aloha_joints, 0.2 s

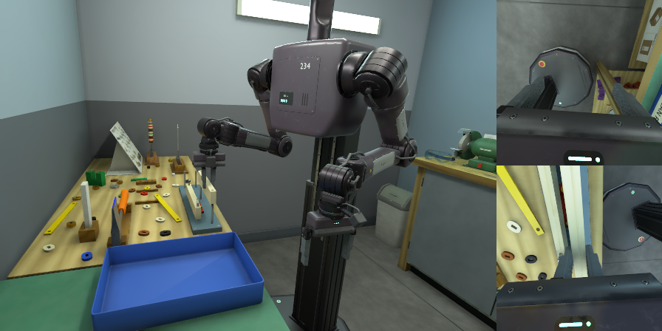R joints -28 3 -1 136 7 -107 104, 298 -234 916, 0 0 -100, -95 32 0, 19. L joints -47 -2 2 135 8 -88 58, 222 240 850, 0 0 -100, 93 -36 0, 110. Torso joints 809. Base. Camera 784 611 1252, -60 -76 -26, -79 61 5
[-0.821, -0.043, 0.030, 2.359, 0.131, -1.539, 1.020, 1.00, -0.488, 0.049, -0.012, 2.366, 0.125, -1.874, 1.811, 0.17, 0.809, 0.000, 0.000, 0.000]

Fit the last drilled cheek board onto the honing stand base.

[-0.822, -0.043, 0.030, 2.360, 0.131, -1.539, 1.020, 1.00, -0.528, 0.069, -0.028, 2.378, 0.124, -1.818, 1.841, 0.00, 0.809, 0.000, 0.000, 0.000]
